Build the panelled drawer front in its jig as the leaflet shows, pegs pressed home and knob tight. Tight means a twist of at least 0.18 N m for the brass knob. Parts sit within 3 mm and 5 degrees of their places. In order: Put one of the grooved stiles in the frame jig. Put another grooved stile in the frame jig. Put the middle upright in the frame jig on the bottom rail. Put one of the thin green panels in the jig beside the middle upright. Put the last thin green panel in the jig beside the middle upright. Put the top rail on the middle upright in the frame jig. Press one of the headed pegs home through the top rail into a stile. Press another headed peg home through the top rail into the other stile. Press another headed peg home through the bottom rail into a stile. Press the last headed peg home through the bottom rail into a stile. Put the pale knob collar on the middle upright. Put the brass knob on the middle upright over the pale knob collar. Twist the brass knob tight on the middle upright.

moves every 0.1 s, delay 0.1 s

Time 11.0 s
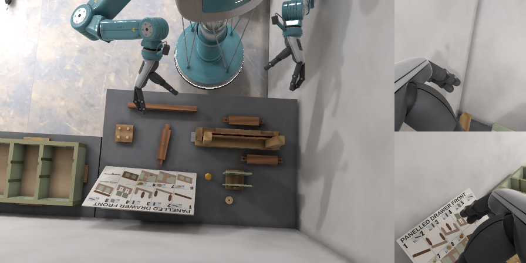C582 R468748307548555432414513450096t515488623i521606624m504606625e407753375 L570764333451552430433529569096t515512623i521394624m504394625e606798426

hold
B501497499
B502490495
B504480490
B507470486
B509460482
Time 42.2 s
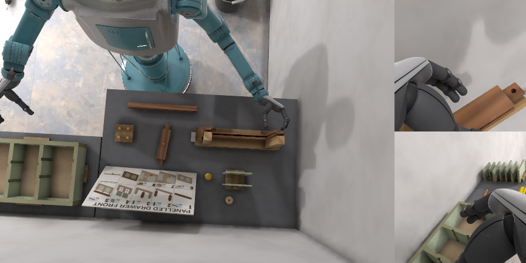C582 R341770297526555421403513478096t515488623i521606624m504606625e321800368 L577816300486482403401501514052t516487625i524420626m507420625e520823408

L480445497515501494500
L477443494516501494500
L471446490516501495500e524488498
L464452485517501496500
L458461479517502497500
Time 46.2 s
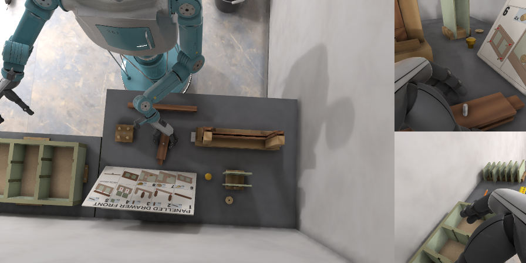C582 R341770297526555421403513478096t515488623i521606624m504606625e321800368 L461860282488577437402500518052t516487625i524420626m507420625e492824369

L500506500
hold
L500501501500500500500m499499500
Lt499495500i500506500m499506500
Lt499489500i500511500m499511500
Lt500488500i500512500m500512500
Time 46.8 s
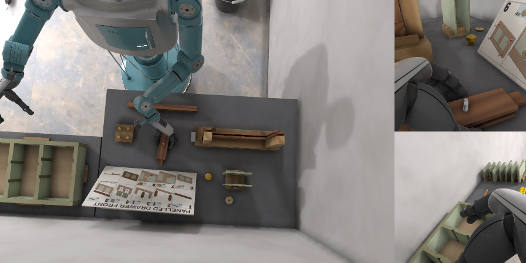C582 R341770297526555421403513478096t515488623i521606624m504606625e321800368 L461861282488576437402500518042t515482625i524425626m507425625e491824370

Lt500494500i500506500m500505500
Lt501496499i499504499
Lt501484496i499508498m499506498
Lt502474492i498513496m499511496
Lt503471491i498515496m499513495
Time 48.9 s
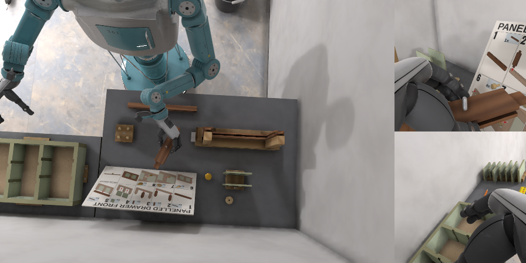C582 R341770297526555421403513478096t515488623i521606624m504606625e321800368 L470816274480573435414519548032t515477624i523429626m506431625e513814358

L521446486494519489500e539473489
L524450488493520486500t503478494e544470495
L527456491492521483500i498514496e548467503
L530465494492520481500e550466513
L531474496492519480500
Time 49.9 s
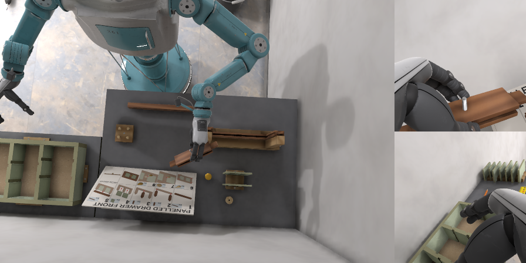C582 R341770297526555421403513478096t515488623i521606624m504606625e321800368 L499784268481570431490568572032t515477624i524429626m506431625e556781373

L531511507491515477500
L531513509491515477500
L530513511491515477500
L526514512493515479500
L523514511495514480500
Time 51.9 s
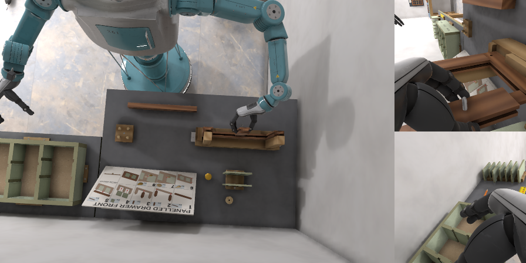C582 R341770297526555421403513478096t515488623i521606624m504606625e321800368 L545815292489564424599503488032t515477624i524429626m507431625e563773391

hold
hold
hold
L500500501498501500500
L500501502496502500500
L500503501496502500500
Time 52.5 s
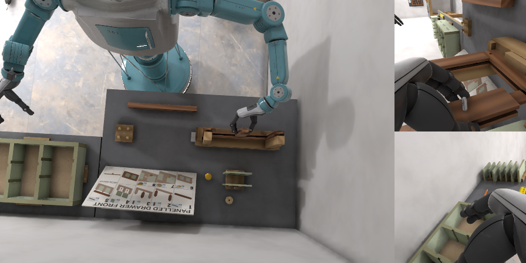C582 R341770297526555421403513478096t515488623i521606624m504606625e321800368 L545815292488563423599503487032t515477624i524429626m507431625e563774392

L500504500
L500505500
L500506501
L500506500
L500505500
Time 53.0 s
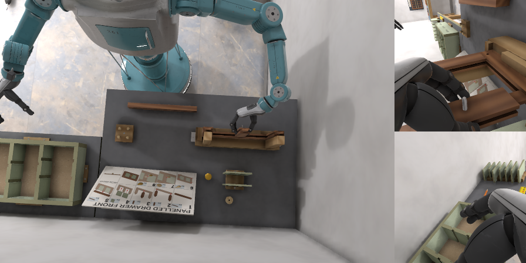C582 R341770297526555421403513478096t515488623i521606624m504606625e321800368 L545818292487561422599502485032t515477624i524429626m507431625e562776392

L500505500
L500506500
L500506500
L500505500
L500505500
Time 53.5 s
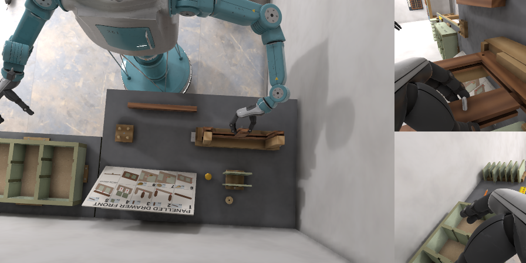C582 R341770297526555421403513478096t515488623i521606624m504606625e321800368 L545821292487561422599502485032t515477624i524429626m507431625e562778392

L500505500
L500506500
L500505500
L500504500
hold
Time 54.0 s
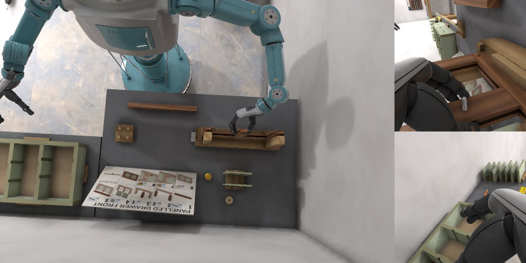C582 R341770297526555421403513478096t515488623i521606624m504606625e321800368 L545823292487560421599502485032t515477624i524429626m506431625e561779391

hold
L500500500
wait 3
Lt501486497i499509498m500505499
Lt500498500i500502500m500501500
Lt500501500i500499500m500499500
Lt500501500i500498500m500498500
Lt500501500i500498500m500498500
Lt500502500i500498500m500497500
Li500498500
hold
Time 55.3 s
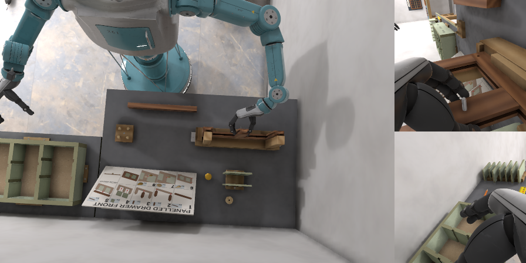C582 R341770297526555421403513478096t515488623i521606624m504606625e321800368 L545823292487561422599502485040t514481625i524425626m507427625e561779391

Lt501503500i500497500m500497500
L500500502t501508500i500492500m500491500
L500501503
hold
hold
hold
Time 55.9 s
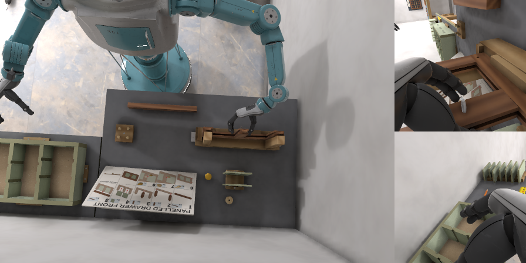C582 R341770297526555421403513478096t515488623i521606624m504606625e321800368 L545824293487561422599502485056t515489625i524417626m507418625e561779392

hold
L500496509
L501491518499500501500t500496500i500502499m500503500
L501485520498499504500t500490500i500508500m500508500
L502478516496497508500t500487500i500512500m500512500
L503470508493495514500t500489500i500512500m500512500
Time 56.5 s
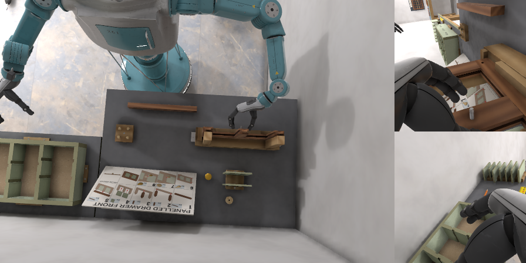C582 R341770297526555421403513478096t515488623i521606624m504606625e321800368 L545819299486558420599506487045t515483625i524422626m507423625e562779401

L503464500490493520500t500498499i499502499m500502499
L502460493488492523500t501485496i499508498m499507498
L502459490488492524500t500497500i500505500m500504500
L502461486489490524500i500503501m500503501
L502465482490488524500t500501500i500499500m500500501
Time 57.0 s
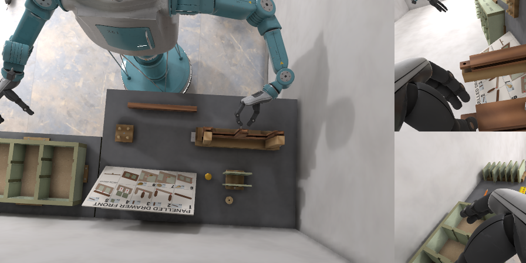C582 R341770297526555421403513478096t515488623i521606624m504606625e321800368 L546796296480534408590544497022t515471624i524434625m507434625e557789404

L502472477494484523500t501484495i499507497m499508497
L501480472499481521500t500498500i500502500m500502500
L501490468505479518500t500493499i500505500m500504499
L501497465509478516500t499509503i501497502m500496502
L501503463512478514500
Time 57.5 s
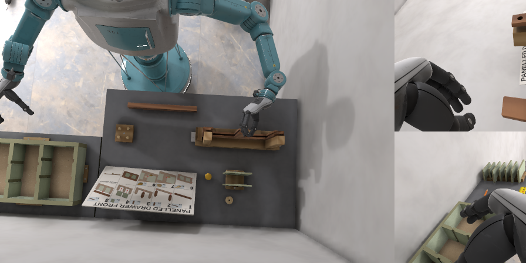C582 R341770297526555421403513478096t515488623i521606624m504606625e321800368 L548787283499530404568570521011t516464622i523438625m506438624e554795401

L501508463514478512500
L501512464515479511500
L501514465515481510500
L502514468515482508500e509468463
L504514472515483507500e501480464
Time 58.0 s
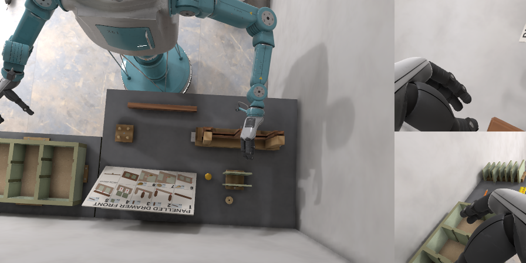C582 R341770297526555421403513478096t515488623i521606624m504606625e321800368 L549793264523554419537572559021t515472625i524435626m506435625e560780386

L504515472515483506500e492497463
L503516468517483507500e483508455
L500519464520482507500
L496519462523483506500
L492519463524486503500
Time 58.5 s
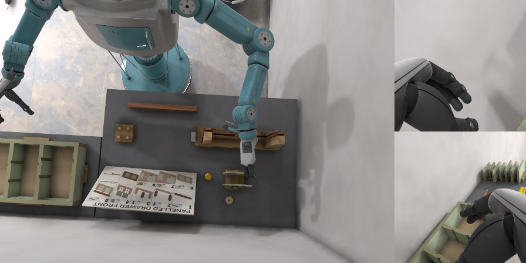C582 R341770297526555421403513478096t515488623i521606624m504606625e321800368 L551802248535579450505552585022t515472625i524435626m506435625e550782361

L486517470526494499500
L482517478526501495500
L482520486523504494500
L484525491518505495500
L491524496510503497500
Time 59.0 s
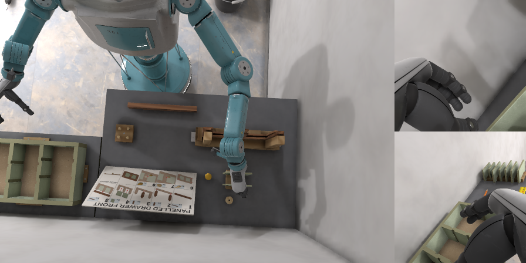C582 R341770297526555421403513478096t515488623i521606624m504606625e321800368 L543813237541591489502511599022t515472625i524435626m506435625e529777337

L498519499
L501511500
L500504500
hold
hold
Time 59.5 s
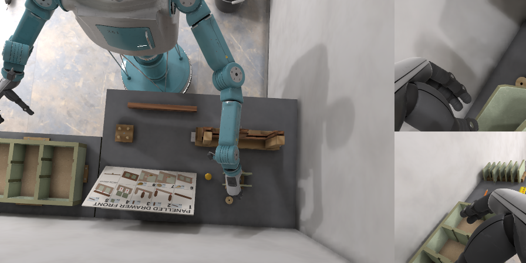C582 R341770297526555421403513478096t515488623i521606624m504606625e321800368 L542820237542590493504505600022t515472625i524435626m506435625e527778336

L501508500
L501515500500501500500
L500520500
L500520500
L500519500
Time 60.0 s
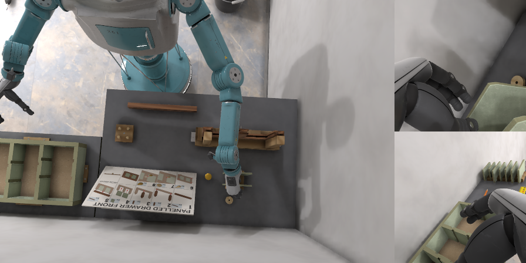C582 R341770297526555421403513478096t515488623i521606624m504606625e321800368 L542827237542590493505505600022t515472625i524435626m506435625e526780336

L500515500
L501513500
L501511500
L500507500
hold
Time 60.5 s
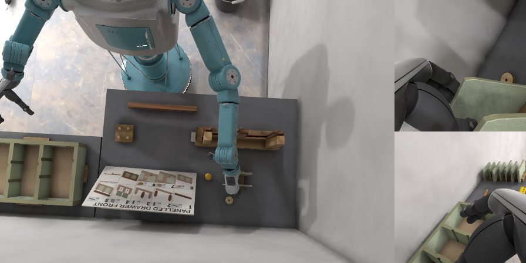C582 R341770297526555421403513478096t515488623i521606624m504606625e321800368 L542833237542590493505505600022t515472625i524435626m506435625e523782336

hold
Lt500496500i500504500m500503500
Lt500494500i500506500m500505500
Lt500494500i500506500m500505500
Lt500495500i500507500m500505500
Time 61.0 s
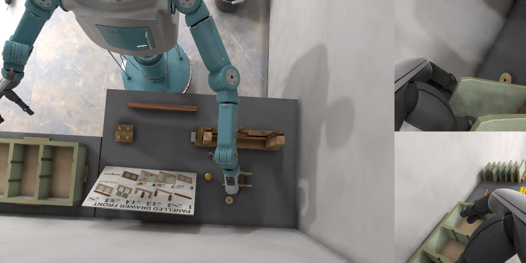C582 R341770297526555421403513478096t515488623i521606624m504606625e321800368 L542833237542590493505505600011t515466625i524441626m506440626e523782336

Lt500495500i500507500m500505500
Lt500495500i500507500m500505500
Lt500495500i499506499m500506500
Lt500500499i499502499m500506500
Lt500494498i499506498m500501499
